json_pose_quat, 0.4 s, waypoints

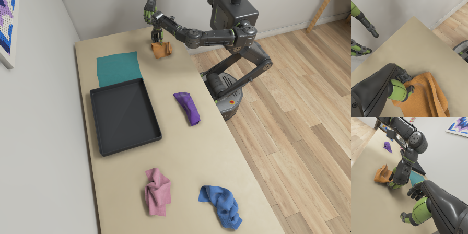R 483 -292 886, 12 24 -96, 49 83 26, 49, tips 15 15 125, 21 79 126, 4 79 125, -13 79 122, -28 81 109. L 473 -135 803, 0 39 -92, 0 92 39, 1, tips 16 -43 122, 21 -59 125, 4 -59 125, -12 -57 122, -28 -59 109. Base. Camera 789 1081 1835, -17 -49 -85, -95 33 0
{"right": {"position": [0.483, -0.292, 0.886], "rotation": [0.026, 0.259, 0.957, 0.131], "gripper": 0.049, "thumb": [0.015, 0.015, 0.125], "index": [0.021, 0.079, 0.126], "middle": [0.004, 0.079, 0.125], "ring": [-0.013, 0.079, 0.122], "little": [-0.028, 0.081, 0.109]}, "left": {"position": [0.473, -0.135, 0.803], "rotation": [0.001, 0.002, -0.980, -0.200], "gripper": 0.001, "thumb": [0.016, -0.043, 0.122], "index": [0.021, -0.059, 0.125], "middle": [0.004, -0.059, 0.125], "ring": [-0.012, -0.057, 0.122], "little": [-0.028, -0.059, 0.109]}, "base": [0.000, 0.000, 0.000]}

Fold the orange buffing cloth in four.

{"right": {"thumb": [0.015, 0.014, 0.125], "middle": [0.004, 0.078, 0.125], "ring": [-0.013, 0.080, 0.122]}, "left": {"position": [0.473, -0.142, 0.803], "rotation": [0.001, 0.003, -0.990, -0.142], "gripper": 0.023, "thumb": [0.015, -0.027, 0.124], "index": [0.021, -0.066, 0.125], "middle": [0.004, -0.066, 0.125], "ring": [-0.012, -0.066, 0.122], "little": [-0.028, -0.069, 0.109]}}
